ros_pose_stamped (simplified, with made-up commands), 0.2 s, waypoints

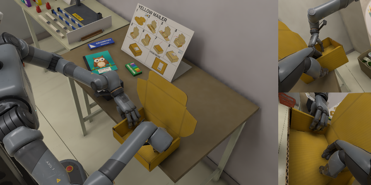R 552 -271 838, 2 -1 -100, 45 89 0, 28, tips 15 24 123, 25 66 124, 6 70 124, -15 71 121. L 480 -114 848, -3 -34 -94, -35 88 -31, 18, tips 16 -42 123, 26 -75 125, 6 -77 124, -15 -78 121. Base. Camera 231 -826 1833, 28 64 -72, 92 -40 0
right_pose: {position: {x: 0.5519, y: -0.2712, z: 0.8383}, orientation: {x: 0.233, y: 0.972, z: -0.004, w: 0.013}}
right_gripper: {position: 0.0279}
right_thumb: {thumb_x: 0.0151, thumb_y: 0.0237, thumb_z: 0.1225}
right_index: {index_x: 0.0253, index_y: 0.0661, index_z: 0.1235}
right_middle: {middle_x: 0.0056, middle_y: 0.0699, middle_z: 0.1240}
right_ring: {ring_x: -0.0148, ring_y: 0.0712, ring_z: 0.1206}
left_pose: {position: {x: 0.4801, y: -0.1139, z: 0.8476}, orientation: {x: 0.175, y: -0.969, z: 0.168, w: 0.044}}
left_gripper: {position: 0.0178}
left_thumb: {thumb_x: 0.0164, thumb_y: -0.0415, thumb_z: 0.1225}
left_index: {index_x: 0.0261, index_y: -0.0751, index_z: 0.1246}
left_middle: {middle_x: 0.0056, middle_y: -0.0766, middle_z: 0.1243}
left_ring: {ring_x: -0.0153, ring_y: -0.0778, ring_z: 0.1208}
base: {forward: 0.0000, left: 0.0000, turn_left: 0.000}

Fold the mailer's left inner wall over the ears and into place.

right_pose: {position: {x: 0.5502, y: -0.2719, z: 0.8223}, orientation: {x: 0.232, y: 0.973, z: -0.003, w: 0.007}}
right_gripper: {position: 0.0266}
right_thumb: {thumb_x: 0.0170, thumb_y: 0.0265, thumb_z: 0.1226}
right_index: {index_x: 0.0252, index_y: 0.0696, index_z: 0.1247}
right_middle: {middle_x: 0.0056, middle_y: 0.0700, middle_z: 0.1240}
right_ring: {ring_x: -0.0152, ring_y: 0.0716, ring_z: 0.1205}
left_pose: {position: {x: 0.4816, y: -0.1178, z: 0.8462}, orientation: {x: 0.184, y: -0.973, z: 0.135, w: 0.031}}
left_gripper: {position: 0.0031}
left_thumb: {thumb_x: 0.0194, thumb_y: -0.0595, thumb_z: 0.1146}
left_index: {index_x: 0.0251, index_y: -0.0640, index_z: 0.1226}
left_middle: {middle_x: 0.0056, middle_y: -0.0706, middle_z: 0.1233}
left_ring: {ring_x: -0.0154, ring_y: -0.0748, ring_z: 0.1208}
base: {forward: 0.0001, left: 0.0000, turn_left: 0.000}
